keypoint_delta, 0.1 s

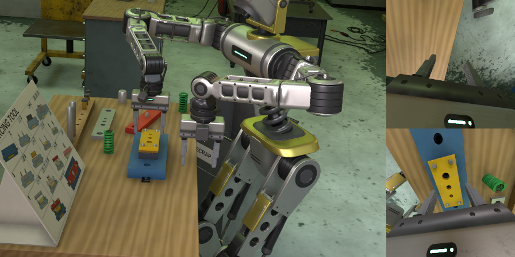R -80 734 1731, 0 100 0, -100 0 -1, 68. L 67 692 1443, 0 100 0, 100 0 0, 68. Base. Camera 833, 3 38 92, 100 -7 0

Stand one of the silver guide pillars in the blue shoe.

R472474508500500501500500501 L500500500500500500500500500 B500500500
